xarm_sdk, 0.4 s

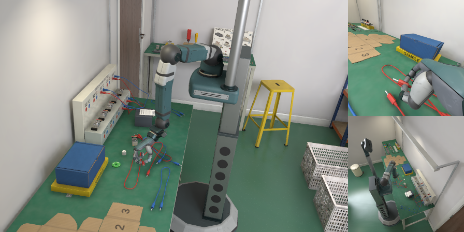R 299 463 847, -22 47 -86, 91 41 -1, 0, tips 17 34 106, 19 54 109, 7 44 63. Base. Camera -49 1718 1824, 15 -87 -47, -97 -21 8
arm.set_servo_cartesian([298.9, 462.8, 846.9, -179.5, -31.2, 113.9])
arm.set_gripper_position(0)
arm.move_thumb(16.7, 34.3, 106.5)
arm.move_index(18.8, 54.3, 109.2)
arm.move_middle(6.6, 44.3, 63.3)
base.move(0.0, 0.0, 0.0)

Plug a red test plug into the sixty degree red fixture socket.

arm.set_servo_cartesian([302.1, 459.8, 941.2, -170.5, -33.4, 101.4])
arm.move_thumb(21.8, 61.1, 87.6)
arm.move_index(25.5, 27.7, 85.7)
arm.move_middle(6.6, 45.2, 62.4)
